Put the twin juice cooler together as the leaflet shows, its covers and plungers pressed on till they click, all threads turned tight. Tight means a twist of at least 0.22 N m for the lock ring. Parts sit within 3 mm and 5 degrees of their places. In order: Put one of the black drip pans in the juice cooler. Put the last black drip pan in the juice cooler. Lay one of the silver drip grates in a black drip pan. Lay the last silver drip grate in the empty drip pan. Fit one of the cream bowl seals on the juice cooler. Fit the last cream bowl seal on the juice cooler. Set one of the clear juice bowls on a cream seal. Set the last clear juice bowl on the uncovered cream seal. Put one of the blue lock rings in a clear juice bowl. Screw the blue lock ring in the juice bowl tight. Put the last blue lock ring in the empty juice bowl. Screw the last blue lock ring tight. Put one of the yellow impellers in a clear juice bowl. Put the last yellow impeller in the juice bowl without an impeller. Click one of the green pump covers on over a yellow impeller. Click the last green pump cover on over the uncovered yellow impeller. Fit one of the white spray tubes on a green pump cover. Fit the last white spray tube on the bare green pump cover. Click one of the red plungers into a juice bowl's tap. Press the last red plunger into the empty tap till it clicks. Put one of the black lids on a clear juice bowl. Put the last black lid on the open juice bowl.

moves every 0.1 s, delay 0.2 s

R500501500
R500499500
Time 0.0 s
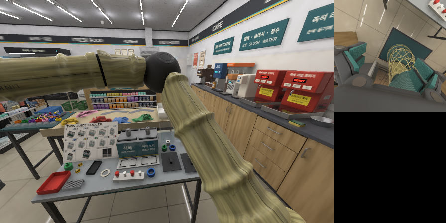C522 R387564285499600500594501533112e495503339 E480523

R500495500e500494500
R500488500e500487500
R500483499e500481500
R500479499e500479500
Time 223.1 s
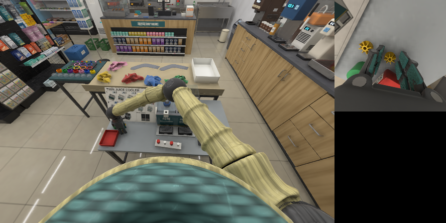C550 R406704373500600500533500405034e509586358 E501550

hold
hold
R503492501
R507482503
R517470506e520476509
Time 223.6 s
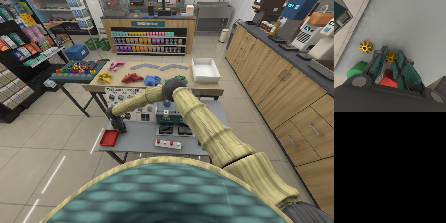C550 R406704373500600500533500405025e509585358 E501550

R527462509
R532458512
R533457513e535466509
R533457513e538471508
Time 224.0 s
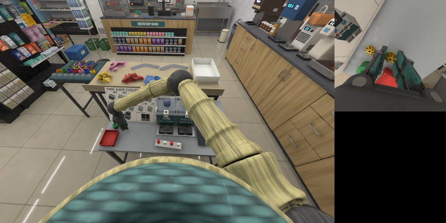C550 R413691376500600501533501406025e517574361 E501550

R533457512e538472506
R533457512e536469503
R533458512e535470501
R532457513e536470499
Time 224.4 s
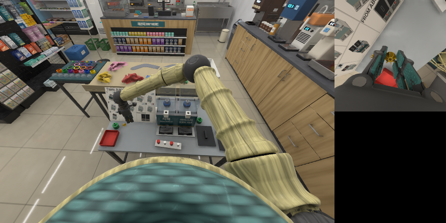C550 R427673381500600500533500405025e533561365 E501550

R533457513e535473498
R533457513e536474496
R533457513e536473494
R533458513e534475493
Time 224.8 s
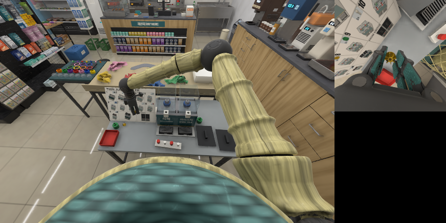C550 R442654387500600500533500406025e549547364 E501550

R533458513e533477492
R534458513e534478491
R535459513e534480490
R537463514e534483489
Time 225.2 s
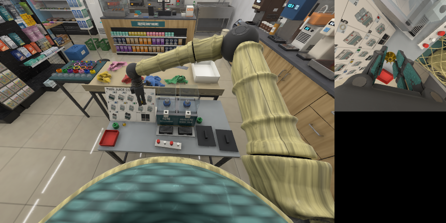C550 R456635392500600500533500406025e565536361 E501550

R540468516e535486488
R544477517e536491489
R547488518e536497490
R546508517e533506493
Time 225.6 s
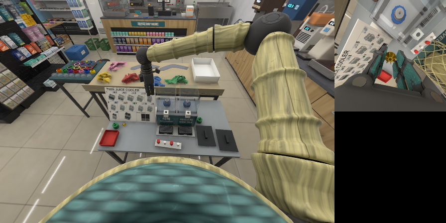C550 R472618398500600500533500406025e581528356 E501550

R542527516e528515496
R532541512e519521501
R522547508e511524504
R511542504e504520505
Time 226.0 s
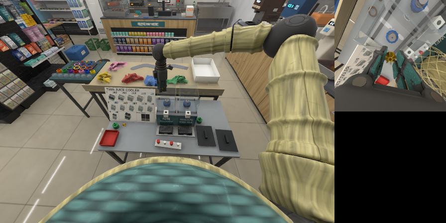C550 R492620406500600500533500406025e595530353 E501550

R504532502e499516505
R500517500
hold
hold
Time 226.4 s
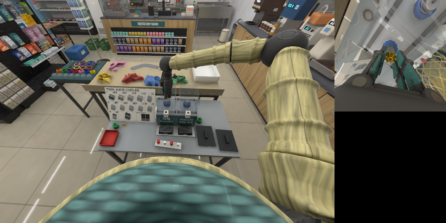C550 R499638408500600499533499406025e598539355 E501550

R500500500
hold
hold
hold
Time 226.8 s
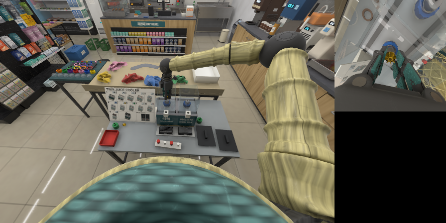C550 R499639408500600500533500406025e598540355 E501550

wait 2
R499505500
R499509500501500501500
R499511500
R500510499
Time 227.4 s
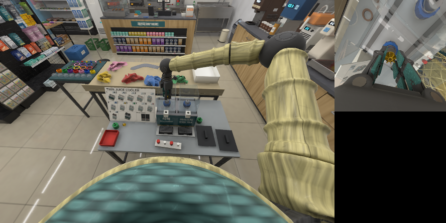C550 R499639408500600500533500406025e598540355 E501550

R500510500
R499510500e500508502
hold
R500506499
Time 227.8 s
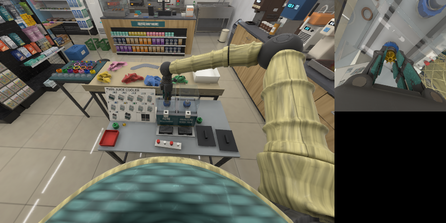C550 R498644408499600501533501405025e598542356 E501550

hold
hold
R500508500
R500511500
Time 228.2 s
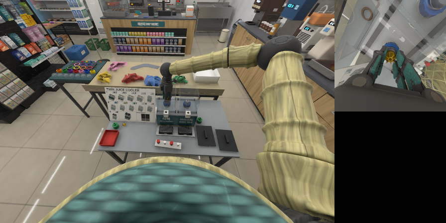C550 R498644408499600501533501406025e598543356 E501550

R500514499
R500513499
R500513499
hold
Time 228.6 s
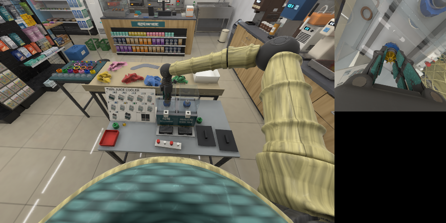C549 R498646409499600501533501405025e598544356 E501550

R500510499
R500507499
R500504499
R500502499
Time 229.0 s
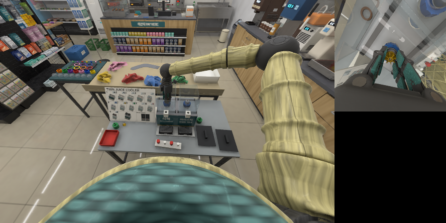C550 R498646409500600501533501405025e597543356 E501550

hold
hold
R500501499499500500512
Re501505501
R500501500500500500500
